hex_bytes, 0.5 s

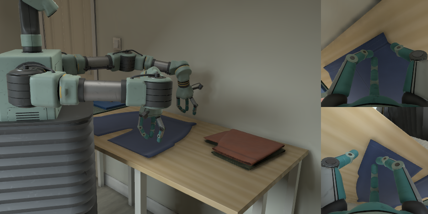R -36 433 1129, -2 100 2, -72 -3 69, 34, tips 0 -51 146, 11 6 146, -11 6 146. L 145 429 1509, 15 94 29, 73 10 -68, 33, tips 0 50 147, 10 -6 147, -10 -6 147. Base. Camera 519, 0 27 96, 100 -1 0

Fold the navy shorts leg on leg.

809823A167FB8087DCC2E8008008008008008008008008007DC864A288168087E6C44800800800800800800800800800800800800
